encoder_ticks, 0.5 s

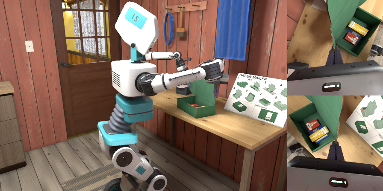R joints 111 38 -107 87 -72 63 -3, 582 -133 920, 27 31 -91, 75 -66 0, 2. L joints 107 45 -100 88 -76 68 -7, 582 183 920, 28 -31 -91, -75 -66 -1, 2. Torso joints 250. Base. Camera -404 -1256 1357, 36 89 -29, 92 -38 -1
3314,2480,832,3039,1227,2768,2015,2,3260,2562,915,3044,1186,2827,1965,2,250,0,0,2048

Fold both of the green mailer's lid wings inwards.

3395,2399,758,3145,1097,2759,2572,0,3338,2504,839,3173,1044,2822,2518,0,251,0,0,2048
